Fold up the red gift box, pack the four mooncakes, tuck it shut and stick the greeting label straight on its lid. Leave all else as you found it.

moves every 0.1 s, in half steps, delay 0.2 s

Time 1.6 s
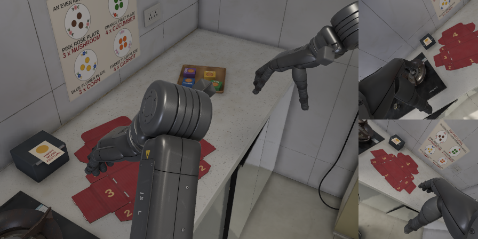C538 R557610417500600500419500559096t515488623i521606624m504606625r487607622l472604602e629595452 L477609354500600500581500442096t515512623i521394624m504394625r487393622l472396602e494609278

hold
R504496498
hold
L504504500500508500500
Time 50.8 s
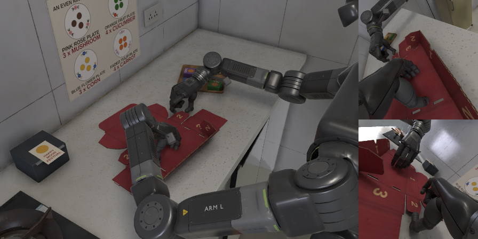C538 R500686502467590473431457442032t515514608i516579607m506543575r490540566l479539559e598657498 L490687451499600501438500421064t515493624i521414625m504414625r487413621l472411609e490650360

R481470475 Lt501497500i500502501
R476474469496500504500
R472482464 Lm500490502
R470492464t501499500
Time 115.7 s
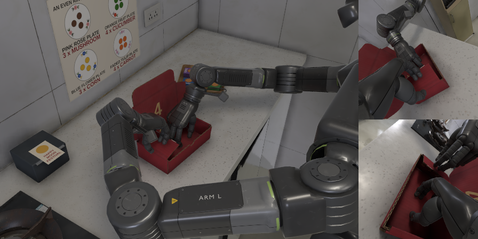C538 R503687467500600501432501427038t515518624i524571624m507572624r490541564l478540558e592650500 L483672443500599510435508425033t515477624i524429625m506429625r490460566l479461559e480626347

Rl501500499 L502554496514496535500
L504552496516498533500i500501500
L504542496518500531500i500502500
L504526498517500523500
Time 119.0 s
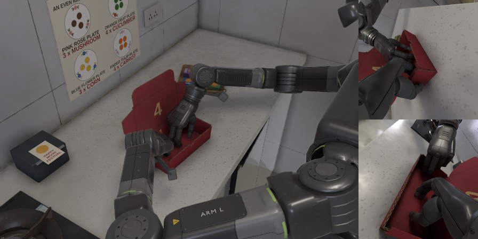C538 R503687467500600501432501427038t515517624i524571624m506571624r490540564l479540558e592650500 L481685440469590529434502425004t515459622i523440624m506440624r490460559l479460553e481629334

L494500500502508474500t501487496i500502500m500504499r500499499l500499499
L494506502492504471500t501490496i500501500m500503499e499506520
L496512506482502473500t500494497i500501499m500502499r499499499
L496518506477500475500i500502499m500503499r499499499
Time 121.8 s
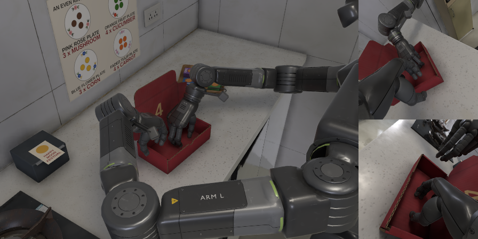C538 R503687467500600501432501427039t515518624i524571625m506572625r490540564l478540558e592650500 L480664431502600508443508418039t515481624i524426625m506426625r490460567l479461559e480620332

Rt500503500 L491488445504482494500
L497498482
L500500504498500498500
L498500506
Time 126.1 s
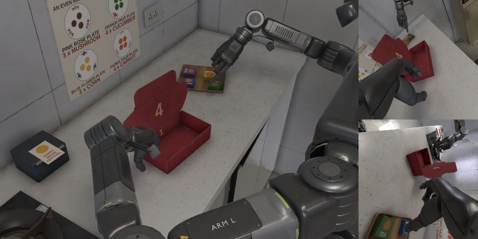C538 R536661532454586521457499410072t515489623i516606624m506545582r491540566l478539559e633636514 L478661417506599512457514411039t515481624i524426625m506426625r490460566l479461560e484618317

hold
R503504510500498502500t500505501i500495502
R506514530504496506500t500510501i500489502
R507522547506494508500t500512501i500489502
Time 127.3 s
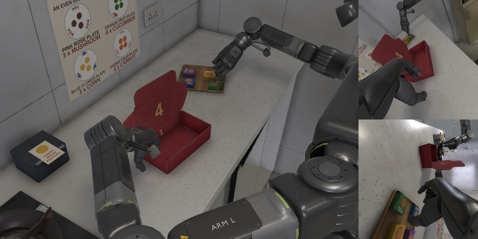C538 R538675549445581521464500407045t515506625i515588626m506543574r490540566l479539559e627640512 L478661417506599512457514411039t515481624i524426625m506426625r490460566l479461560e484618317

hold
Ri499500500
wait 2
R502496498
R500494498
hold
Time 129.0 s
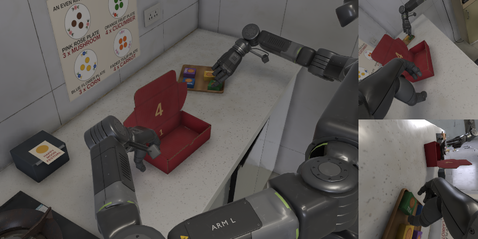C538 R538683549445581521464500407038t515509625i515581625m506543574r490540566l479539559e626643511 L478661417506599512457514411039t515481624i524426625m506426625r490460566l479461560e484618317

R502506498t500503500i500495500
Rt500504500i500495500
Rt500504500i500495500
Rt500504500i500494500
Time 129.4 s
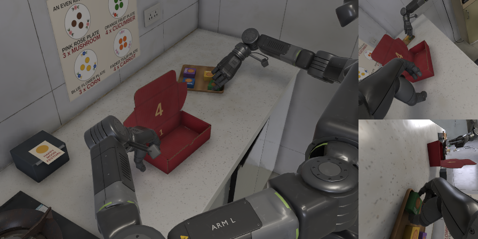C538 R538685549445581521464500407031t515513625i515576626m506543574r490540566l479539559e626644511 L478661417506599512457514411039t515481624i524426625m506426625r490460566l479461560e484618317

Rt501503500i501496500
Rt501507499i502492498m500500498r500500498l500501498
R500500498t501512498i502488497m500500497r500500497l500500497
Ri501488498m500500497l501500497
Ri501488498m500500497r500500497l501501497
Rt500512499m501500497r500500497l501501498
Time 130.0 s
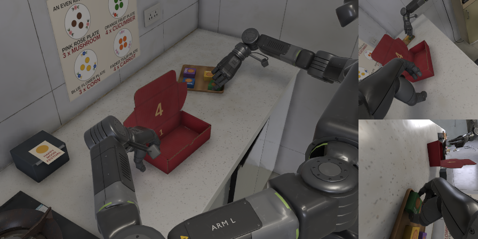C538 R538685549445581521464500407029t515515624i515574625m506543572r490540564l479539558e626644511 L478661417506599512457514411039t515481624i524426625m506426625r490460566l479461560e484618317

Rm501500497l500500498
R500492498m500500497r500501497l500500498
R500480498
R500452500m500500497r500501497l500501498e510478509
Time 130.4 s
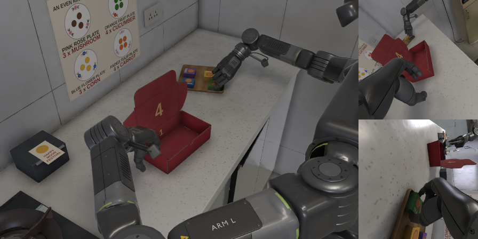C538 R538685549445581521464500407029t515515624i515574625m507543568r490540561l479540554e626644511 L478661417506599512457514411039t515481624i524426625m506426625r490460566l479461560e484618317

R502420500500502500500
R501400488500506500500
R498400466500510500500m500501498r500501498l500501499
R496422440500512502500
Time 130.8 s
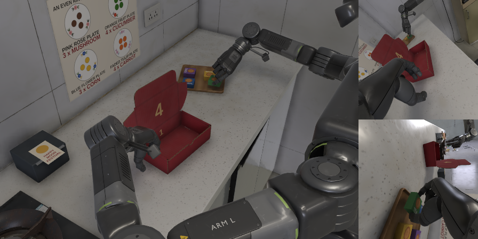C538 R538674549446581522463500407029t515515624i515574625m507543565r490541558l478541552e628639513 L478661417506599512457514411039t515481624i524426625m506426625r490460566l479461560e484618317

R493456413500514502500
R492482395500514500500
R493488387500514500500e548490495
R491490385498512502500e538488496
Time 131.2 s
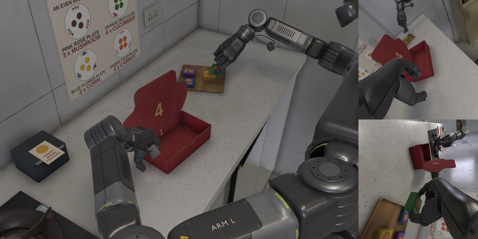C538 R537661538447581526456500410029t515515624i515574625m507544563r490542556l478542551e636637513 L478661417506599512457514411039t515481624i524426625m506426625r490460566l479461560e484618317

R489492387498512502500
R483496387498512500500
R474498392500514500500
R464502396500514500500
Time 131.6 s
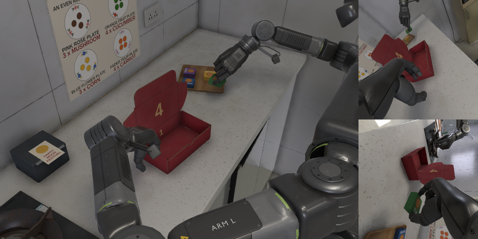C538 R535659513451581532446500416029t515515624i515574625m507544563r490542556l478542551e643635512 L478661417506599512457514411039t515481624i524426625m506426625r490460566l479461560e484618317

R456506399500512500500
R446508405498510502500
R435508410498510502500
R429508418
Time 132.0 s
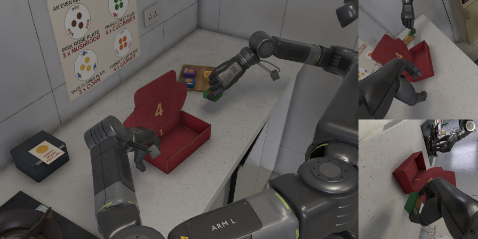C538 R527661491454581537439501421029t515515624i515574625m507544563r490542556l478542551e631642512 L478661417506599512457514411039t515481624i524426625m506426625r490460566l479461560e484618317

R422506425500504500500
R418504431
R414502433
R416504437
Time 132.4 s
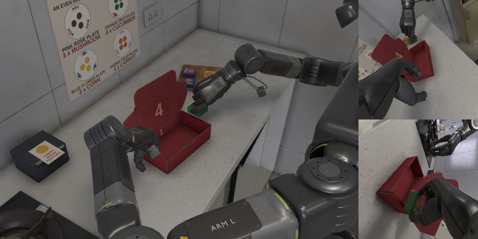C538 R513663477455581538435500424029t515515624i515574625m507544563r490542556l478542551e615648508 L478661417506599512457514411039t515481624i524426625m506426625r490460566l479461560e484618317

R415504439
R425512449
R438526466
R461528486
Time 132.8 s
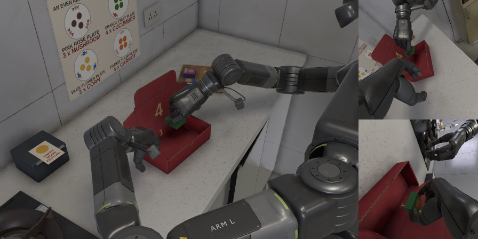C538 R493664462456581538435500424029t515515624i515574625m507544563r490542556l478542551e589652497 L478661417506599512457514411039t515481624i524426625m506426625r490460566l479461560e484618317

R484516497
hold
hold
hold
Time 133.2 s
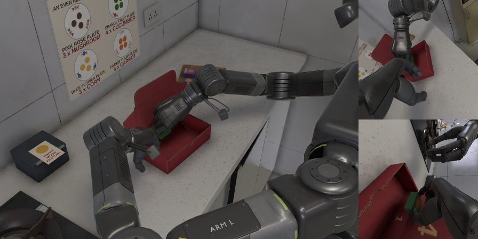C538 R485669459456581538435500424029t515515624i515574625m507544563r490542556l478542551e585653494 L478661417506599512457514411039t515481624i524426625m506426625r490460566l479461560e484618317

hold
hold
R504498502
hold
R504498502
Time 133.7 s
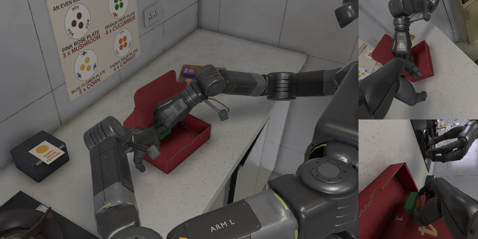C538 R485669459455581538435500424029t515515624i515574625m507544563r490542556l478542551e586653494 L478661417506599512457514411039t515481624i524426625m506426625r490460566l479461560e484618317

hold
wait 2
R502520500500502500500
R502542500
R502552500
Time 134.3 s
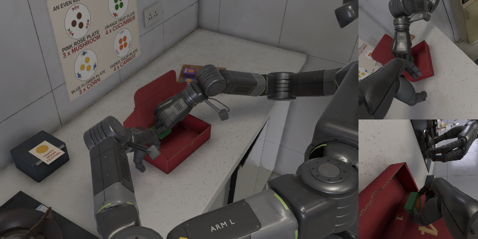C538 R485669459455581538435500424029t515515624i515574625m507544563r490542556l478542551e586654494 L478661417506599512457514411039t515481624i524426625m506426625r490460566l479461560e484618317

R502550500
R502548500
R502542502
R498530504
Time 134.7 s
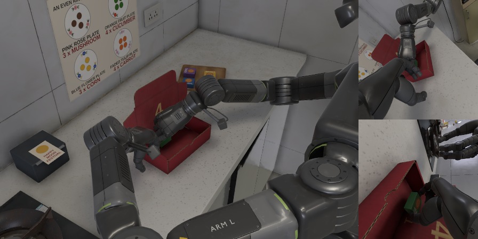C538 R485680459456581538434500424029t515515624i515574625m507544563r490542556l478542551e589658492 L478661417506599512457514411039t515481624i524426625m506426625r490460566l479461560e484618317

R494516508
Rt502512498m500501499r500501500
hold
R502500502
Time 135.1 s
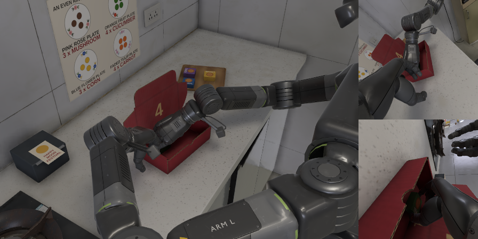C538 R484686460456581539435500424029t514515624i515574625m507544563r490542556l478542551e589660491 L478661417506599512457514411039t515481624i524426625m506426625r490460566l479461560e484618317

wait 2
Rt501506499i501494499
Rt499500500i500499500
Rt500499500i500501500
Rt500499500i500502500
Rt500498500i500502500
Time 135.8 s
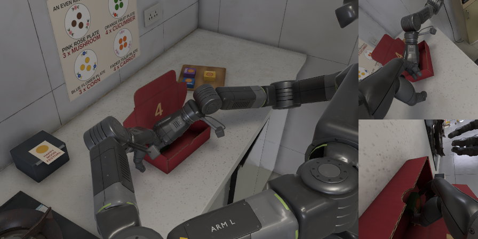C538 R484686460456581538435500424032t515514624i515575625m507545562r490543556l478542551e589660491 L478661417506599512457514411039t515481624i524426625m506426625r490460566l479461560e484618317

Rt500497500i500502500
Rt500492500i500509500m500499504r500499502l501498502
Ri500511500m500499506r500498506l501498503
Rm500500506r500499505l501498504
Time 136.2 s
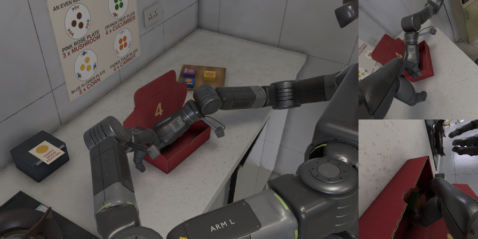C538 R484686460456581538435500424037t515510624i515579625m507545563r490542557l478541552e589660491 L478661417506599512457514411039t515481624i524426625m506426625r490460566l479461560e484618317

Rm500500506r500499503l500499505
Rm500499505r500500502
Rm500499504r500500502l500500503
Rr500500502
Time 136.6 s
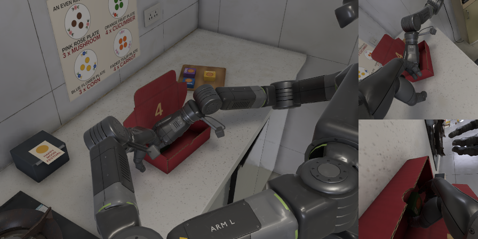C538 R484686460456581538435500424046t515505624i515588625m507544571r490541562l478539557e589660491 L478661417506599512457514411039t515481624i524426625m506426625r490460566l479461560e484618317

Rm500500502r500500502l501500502
R502490500r500500502
R502476500l500500501
R504450498r500499501
R510420495
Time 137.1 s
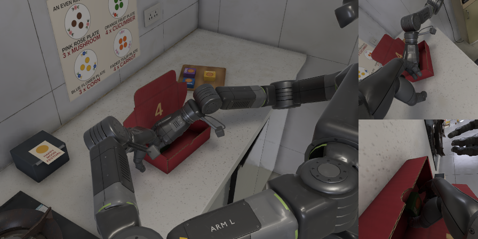C538 R484684460456581538435500424046t515505624i515588625m507544575r490541565l479539560e589659492 L478661417506599512457514411039t515481624i524426625m506426625r490460566l479461560e484618317

R526408502
R549418519
R570446538
R585470551
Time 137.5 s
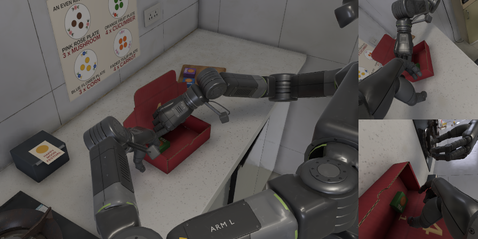C538 R489668461456581539435500424046t515505624i515588625m507544575r490540566l478539560e589653496 L478661417506599512457514411039t515481624i524426625m506426625r490460566l479461560e484618317

R593486560
R595490562
R592490564500502500500
R590490567498506498500
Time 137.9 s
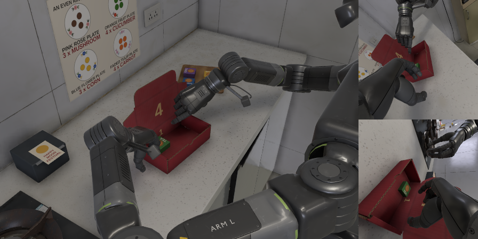C538 R507663472455581538435500424046t515505624i515588625m507544575r490540566l478539560e607650506 L478661417506599512457514411039t515481624i524426625m506426625r490460566l479461560e484618317

R582488575494514496500
R573486580490522495500
R561486586486528495500
R551488589484532495500
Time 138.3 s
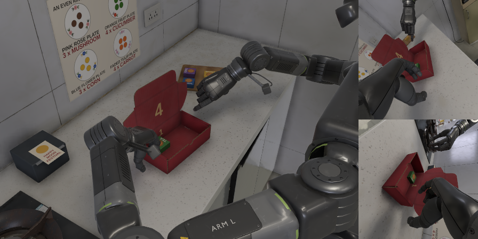C538 R524661487460583539428498431046t515505624i515588625m507544575r490540566l478539560e628644511 L478661417506599512457514411039t515481624i524426625m506426625r490460566l479461560e484618317

R539488592484534493500
R527492592486534493500
R515494593486534493500
R506498597486534495500
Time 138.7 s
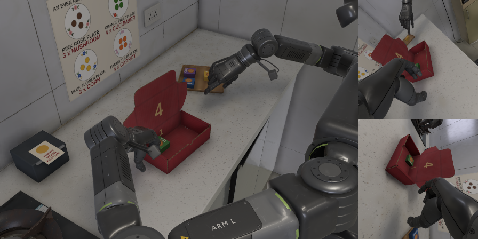C538 R532660504471588538415495447046t515505624i515588625m507544575r490540566l478539560e638639512 L478661417506599512457514411039t515481624i524426625m506426625r490460566l479461560e484618317

R500500598484536495500
R498502598484536493500
R496502600486534493500
R498502598486534495500
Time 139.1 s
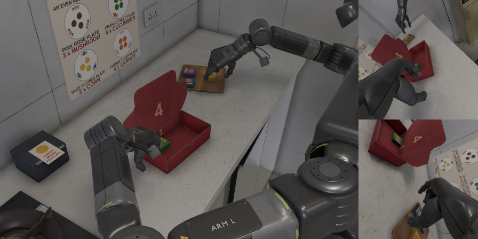C538 R534660524484593533405494471046t515505624i515588625m507544575r490540566l478539560e639637513 L478661417506599512457514411039t515481624i524426625m506426625r490460566l479461560e484618317

R498502598486534495500
R498502598486534495500
R498510598488532495500
R498524598488530495500
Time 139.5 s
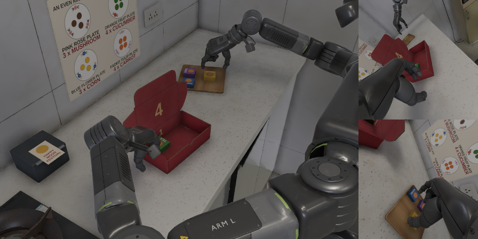C538 R534661548497597524400497498046t515505624i515588625m507544575r490540566l478539560e629637514 L478661417506599512457514411039t515481624i524426625m506426625r490460566l479461560e484618317

R499546590492522496500
R498570574496512498500
R499566550
R501536522
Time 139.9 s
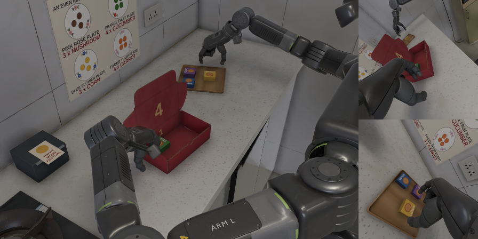C538 R533671566503599516401500514046t515505624i515588625m507544575r490540566l478539560e618637513 L478661417506599512457514411039t515481624i524426625m506426625r490460566l479461560e484618317

R502506504504500500500
R502498496
hold
R500502498t500504500i500496500
